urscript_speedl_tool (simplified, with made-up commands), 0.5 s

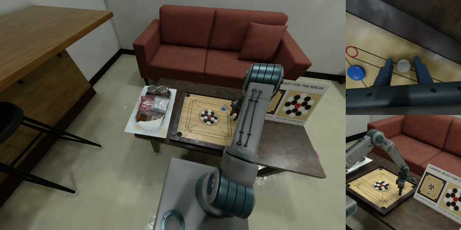R 452 751 515, 0 100 -1, 30 -1 -96, 38. Base. Camera 1265, 0 82 58, 100 0 0

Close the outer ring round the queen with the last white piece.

speedl(in_tool([0.000, 0.000, 0.005, 0.00, 0.00, 0.00]), a=5)
rq_move(204)
set_base([0.000, 0.000, 0.000])
